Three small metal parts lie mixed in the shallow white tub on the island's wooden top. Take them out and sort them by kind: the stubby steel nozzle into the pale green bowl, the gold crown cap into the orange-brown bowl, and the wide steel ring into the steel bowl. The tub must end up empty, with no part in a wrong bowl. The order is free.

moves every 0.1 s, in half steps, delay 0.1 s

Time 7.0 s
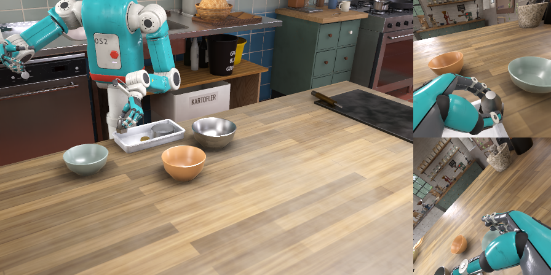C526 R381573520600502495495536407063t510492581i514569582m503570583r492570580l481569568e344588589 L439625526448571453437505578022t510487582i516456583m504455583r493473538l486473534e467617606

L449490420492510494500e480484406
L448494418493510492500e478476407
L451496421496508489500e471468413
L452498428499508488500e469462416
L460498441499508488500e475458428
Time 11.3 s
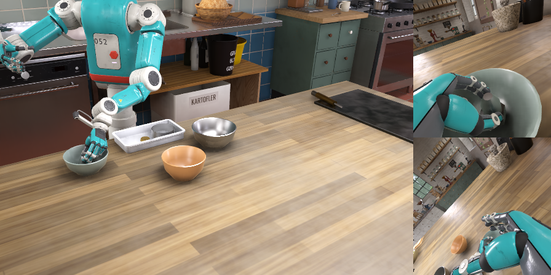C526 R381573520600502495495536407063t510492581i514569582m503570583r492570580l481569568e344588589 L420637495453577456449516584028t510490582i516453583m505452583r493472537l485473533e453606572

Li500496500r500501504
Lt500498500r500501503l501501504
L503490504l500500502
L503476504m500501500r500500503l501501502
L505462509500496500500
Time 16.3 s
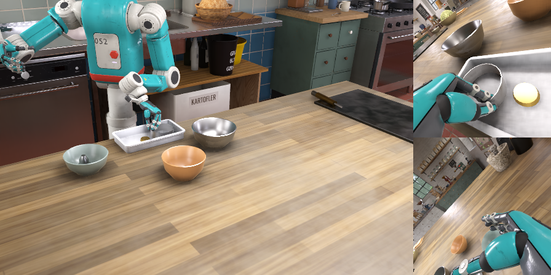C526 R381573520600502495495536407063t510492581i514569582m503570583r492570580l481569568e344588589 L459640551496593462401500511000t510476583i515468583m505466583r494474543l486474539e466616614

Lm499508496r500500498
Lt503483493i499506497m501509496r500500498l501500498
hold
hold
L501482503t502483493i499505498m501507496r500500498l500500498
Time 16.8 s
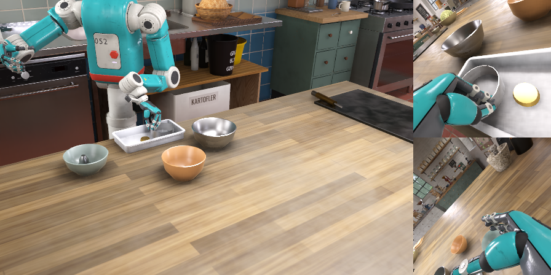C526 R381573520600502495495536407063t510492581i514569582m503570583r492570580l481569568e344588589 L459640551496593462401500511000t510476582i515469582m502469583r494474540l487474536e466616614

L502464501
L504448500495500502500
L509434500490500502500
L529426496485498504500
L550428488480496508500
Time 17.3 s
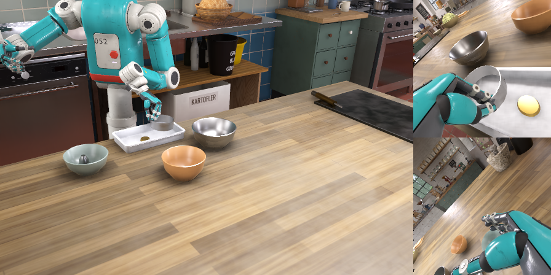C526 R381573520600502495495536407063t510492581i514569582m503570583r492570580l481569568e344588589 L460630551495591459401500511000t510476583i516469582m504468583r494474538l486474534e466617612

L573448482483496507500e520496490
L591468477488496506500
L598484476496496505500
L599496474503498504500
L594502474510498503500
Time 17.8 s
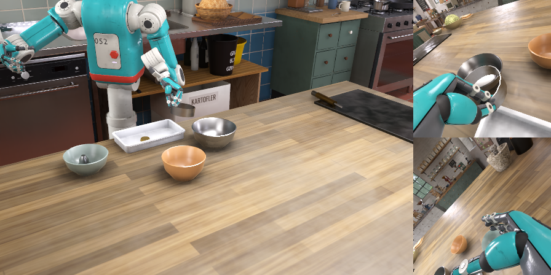C526 R381573520600502495495536407063t510492581i514569582m503570583r492570580l481569568e344588589 L479617545491585449400495508000t510476582i516469582m504468583r494474538l486474534e472615609

L586502477515496501500e541482464
L569504482513496500500e537484469
L548508488509498500500t501482493m500506497r500499499l500499500
L524506496505498498500
hold
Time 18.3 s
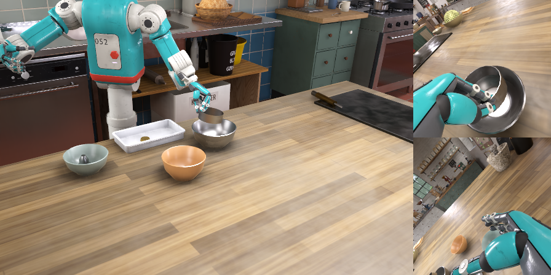C526 R381573520600502495495536407063t510492581i514569582m503570583r492570580l481569568e344588589 L499619539491590458400492505000t510476582i516469582m505468583r494473538l486474534e482611603

L501498503500500500500
Li498505498m498508495r499499499l500499499
hold
hold
hold
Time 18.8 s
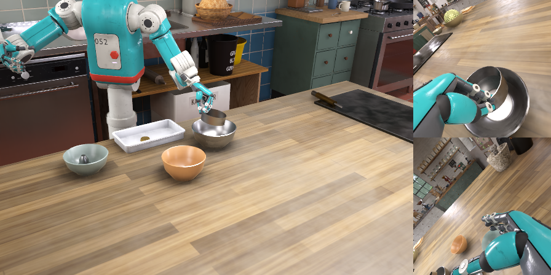C526 R381573520600502495495536407063t510492581i514569582m503570583r492570580l481569568e344588589 L500619539491591459400492505000t509475582i515468583m502468583r493472537l486473534e482611602

L498498504
L496498505
hold
Lm502509495
L501500503
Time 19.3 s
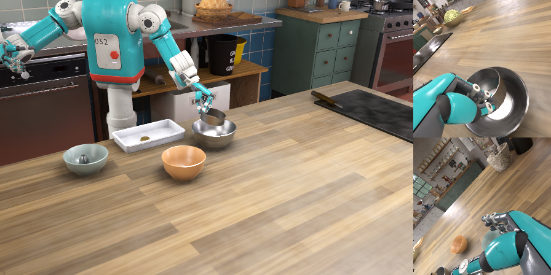C526 R381573520600502495495536407063t510492581i514569582m503570583r492570580l481569568e344588589 L500619539491591459400493505000t509475583i515468583m501468583r493472537l486473533e482611602

hold
L501512503i498507497m500508495
L501534503
L501552503
L501558503i499505498m499507496
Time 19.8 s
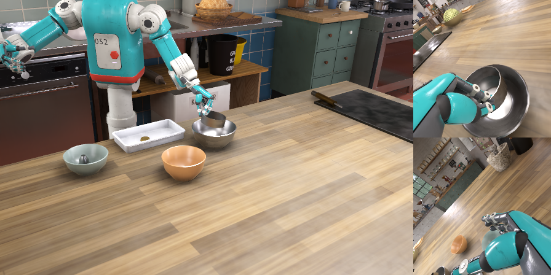C526 R381573520600502495495536407063t510492581i514569582m503570583r492570580l481569568e344588589 L500623539491591459400493505000t509475583i515468582m505468583r493472537l486473533e481612604

L501550503
L501538503
L501524503
L499510502
hold
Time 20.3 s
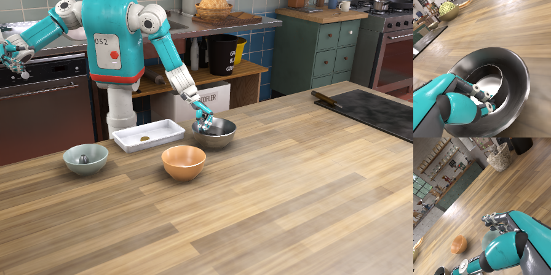C526 R381573520600502495495536407063t510492581i514569582m503570583r492570580l481569568e344588589 L501635539491591459400493505000t509475583i515468582m506468583r493472537l486473533e478613607

hold
hold
Lt501491497i500502499m499504498
Lt500501500i500500501m500501500
Lt500502500i500498501m500498500
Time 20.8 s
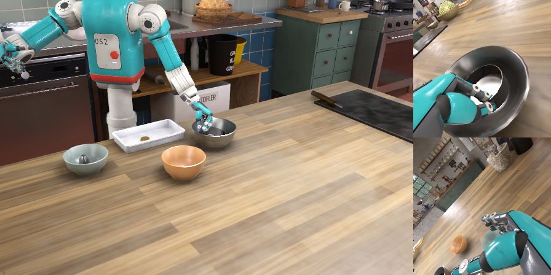C526 R381573520600502495495536407063t510492581i514569582m503570583r492570580l481569568e344588589 L500635539491591459400493505000t510475583i515468583m506467584r493472537l486473533e477613607

Lt500504500i500495501m500496500
Lt500507500i500489501m500489499r500500501l500500501
Lt500505500i500493500m500491499r500501504l500501503
Lt500501499i500494499m499495499r500501503
Ll500501504
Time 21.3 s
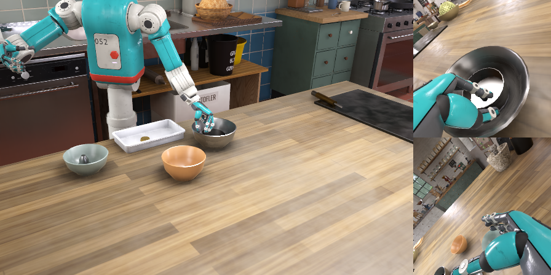C526 R381573520600502495495536407063t510492581i514569582m503570583r492570580l481569568e344588589 L500635539491591459400493505013t509482583i515461584m506457583r493473539l486473535e477613607

Lm499501500r500501502
Lt500499500
L501492503r500501502
L501476503l501500501
L492462503498502499500r500500501e512494494
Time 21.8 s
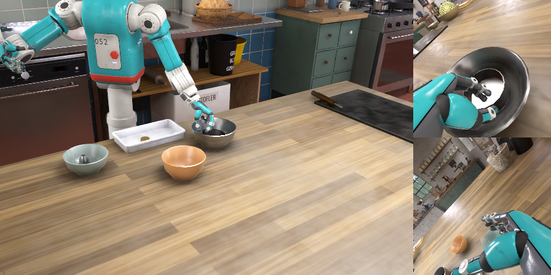C526 R381573520600502495495536407063t510492581i514569582m503570583r492570580l481569568e344588589 L501634539491591459400493505012t510480582i515458583m505458583r493474542l485474539e478613607

L482456505491506500500
L469462505483512503500
L455480507476518504500r500499501
L443498508473522505500
L437510507473526505500
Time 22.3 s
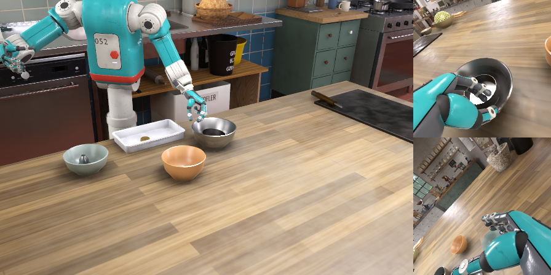C526 R381573520600502495495536407063t510492581i514569582m503570583r492570580l481569568e344588589 L492626540485584448402492516012t510480582i515458583m505458583r493474543l486474539e477613611

L429516506479530503500
L420518506487532500500e488496534
L417520507495534496500e498496519
L420520506507532490500e495502502
L427520505513530486500
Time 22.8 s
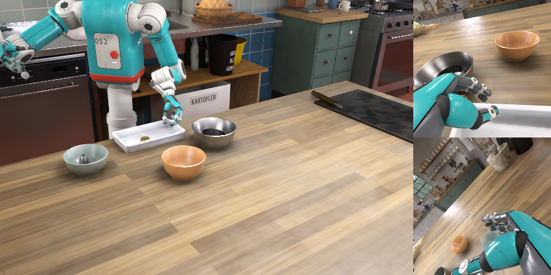C526 R381573520600502495495536407063t510492581i514569582m503570583r492570580l481569568e344588589 L471630541469578445410496544012t510480582i515458583m505458583r493473544l486474539e472613621

L434520504517528484500
L447522504519524483500
L462526502519520483500
L477522502512514488500
L492510503
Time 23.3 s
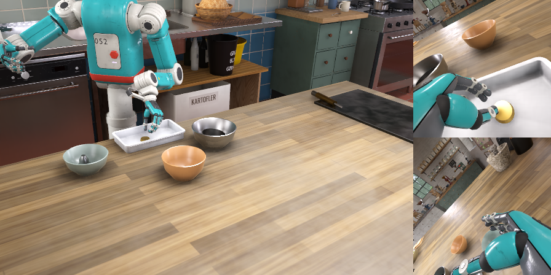C526 R381573520600502495495536407063t510492581i514569582m503570583r492570580l481569568e344588589 L457637542472589465422500563012t510480582i515458583m505458583r493473544l486474539e469615617

L499502502503502499500
hold
L501500503500500500500
hold
hold
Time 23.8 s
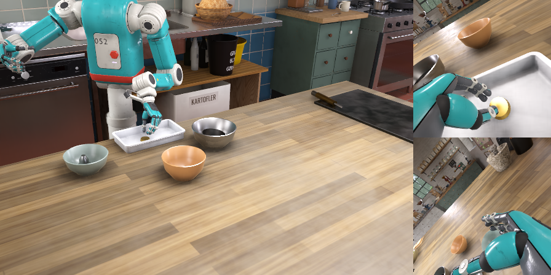C526 R381573520600502495495536407063t510492581i514569582m503570583r492570580l481569568e344588589 L456638542473590467423500564012t510480582i515458583m505458583r493473544l486474539e469615616

Lt500501500i500499500
Lt500507501i500492501m499505496
Lt500516500i498482500m499512485
Lt501523498i497477498m499512475
Lt501521497i497481497m501506474
Lt500514497i496489497
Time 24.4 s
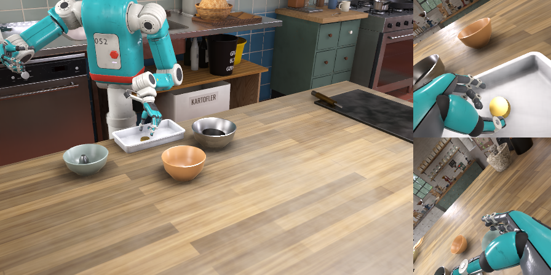C526 R381573520600502495495536407063t510492581i514569582m503570583r492570580l481569568e344588589 L456638542473590467423500564034t510498582i513438582m504471562r493473544l486474539e469615616

Lm500500492
Lm500501496
Lm500501498
L500504500t500495497i500508495
L497512496t500488493i500512493
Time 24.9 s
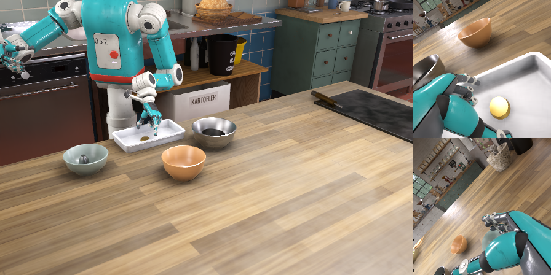C526 R381573520600502495495536407063t510492581i514569582m503570583r492570580l481569568e344588589 L456638542473590467423500564047t510508580i510431580m504471549r493473544l486474539e469615616

L496520494499502502500t500489493
L496526494t500496500i500501500
L495526496t500502499i500501499e500502491
L498522499t500500499i500500499e507500490
L500516500t500495498i501505498m500500499r500500499l500500499e508500493
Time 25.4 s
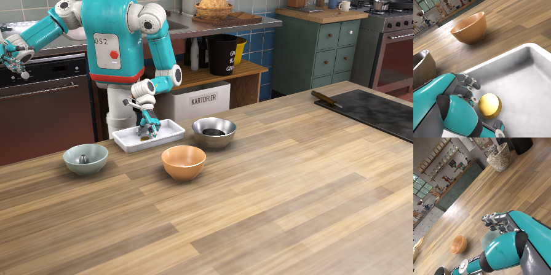C526 R381573520600502495495536407063t510492581i514569582m503570583r492570580l481569568e344588589 L455644540472590467424500564032t510498575i510442574m504471549r493473544l486474539e468616615

Lt500498498i500500499m500499500r500501500l500501500
Lt499498500i500503499m500499500r500501500
Lt499499500i500498500m500500501r500500501
Lt499499500
Lt499494499i500505500l500499500
Lt499494500i500505500
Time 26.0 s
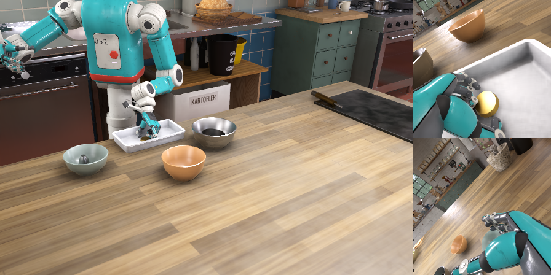C526 R381573520600502495495536407063t510492581i514569582m503570583r492570580l481569568e344588589 L455645540472590467424500564029t511496572i510443573m504471550r493474544l486475539e469616614

Li500505500
Lt500497500i500504500
hold
Lt500501500i500501500
Lt499499500i500503499m500500499r500500499l500500499
Lm500500498r500500498
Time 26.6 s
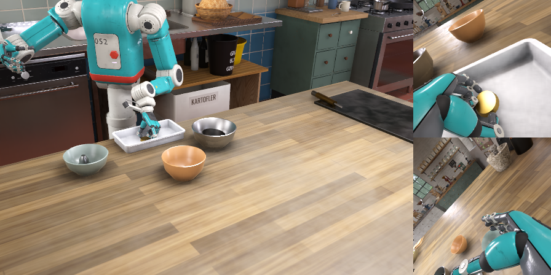C526 R381573520600502495495536407063t510492581i514569582m503570583r492570580l481569568e344588589 L455645540472590467424500564021t511491572i510449573m504471550r493474544l486474539e469616614

Lt500497500i501504500l500500498
Lt500496500m500500498r500500498
Lm500500498r500500498
Li500504499m500500498l501500499
Lt500497500i500504499r500499499
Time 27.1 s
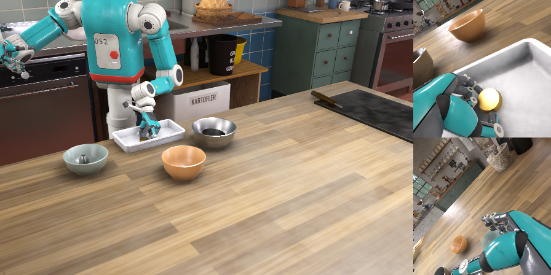C526 R381573520600502495495536407063t510492581i514569582m503570583r492570580l481569568e344588589 L455646540472590467424500564018t511489572i511452573m504471547r493474541l485474537e469616614

Lm500500499
Lt500496499i501504499
L504500500t500497500i501503500
Lt500498500i500502500
Lm500500501r500500501
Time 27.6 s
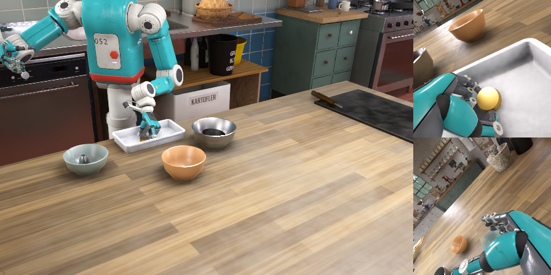C526 R381573520600502495495536407063t510492581i514569582m503570583r492570580l481569568e344588589 L455646540472590467424500564015t511488572i511455572m504471545r493473540l486474537e469616614

Lt500499500i500501500l500500501
Lm500500502
L501498503r500500501l500500501
L501490503i500500499l500500501
L501478503t499500500m500500501
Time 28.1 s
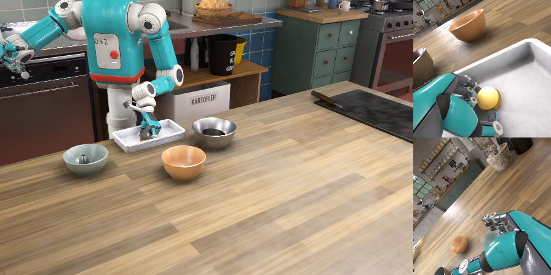C526 R381573520600502495495536407063t510492581i514569582m503570583r492570580l481569568e344588589 L455645540472590467424500564015t511488572i511454573m504471547r493473542l486474538e469616614

L502464501
L504454497497498501500i500501500r500500501
L509446491490498506500
L516440481484500510500
L529442463479500512500
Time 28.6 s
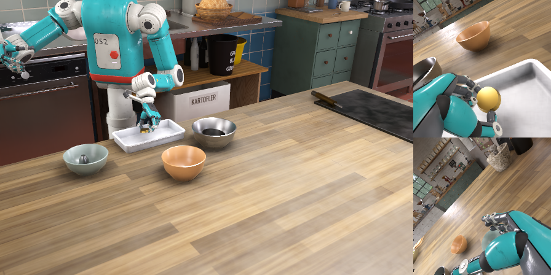C526 R381573520600502495495536407063t510492581i514569582m503570583r492570580l481569568e344588589 L456635538470588464423500564016t510488572i511454572m504471548r494473543l486474538e470615613

L540452444477498511500
L550470428478496509500e527492449
L555486418482496505500
L559496413487496498500
L558498412497496492500
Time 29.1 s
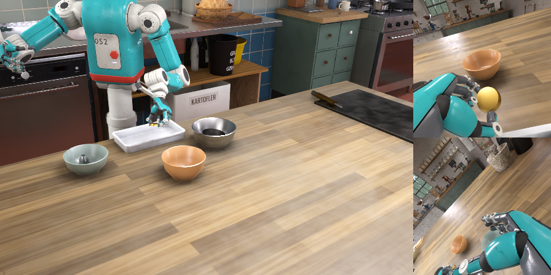C526 R381573520600502495495536407063t510492581i514569582m503570583r492570580l481569568e344588589 L466625522464577448422505562016t510488572i511454573m504471548r494473543l486474538e476614602

L556500411507498486500
L554500410516498481500
L550498418524496478500
L546498427528498478500
L537498442527498480500
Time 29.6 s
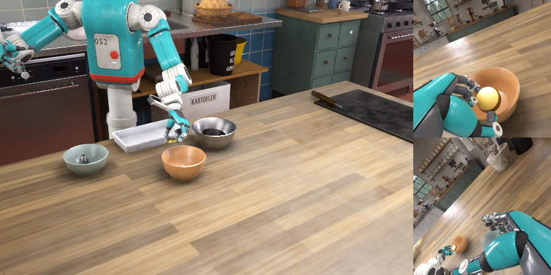C526 R381573520600502495495536407063t510492581i514569582m503570583r492570580l481569568e344588589 L481626497476586454421510561016t510488572i511454573m504471548r494473543l486474538e478605579

L527496457523498484500
L514496480513500491500
L504496497
hold
hold
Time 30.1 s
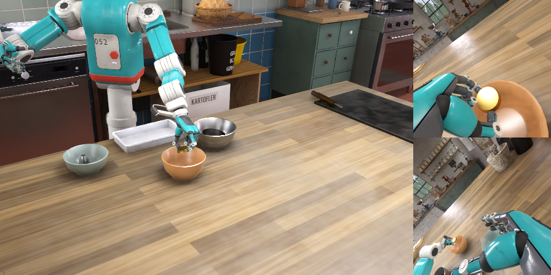C526 R381573520600502495495536407063t510492581i514569582m503570583r492570580l481569568e344588589 L488626487486594469422509562016t510488572i511454573m504471548r494473543l486474538e474593564

hold
hold
L497498507
L496496509
hold
hold
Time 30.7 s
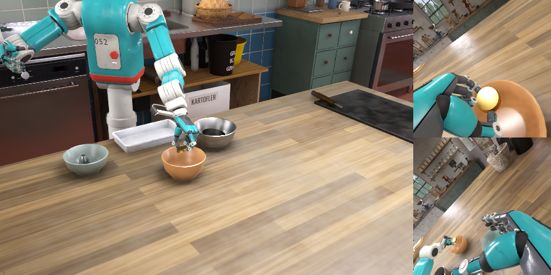C526 R381573520600502495495536407063t510492581i514569582m503570583r492570580l481569568e344588589 L488626488486594469422509562016t510488572i511454573m504471548r494473543l486474538e474594565

hold
R501502503 L498500504
R501514503e502510496 L498512504e492510494
R498530504e498526495 L499528506e489532495
R498542504e499538497 L499544506e487544494
R501550503e501544498 L498552504e486544493
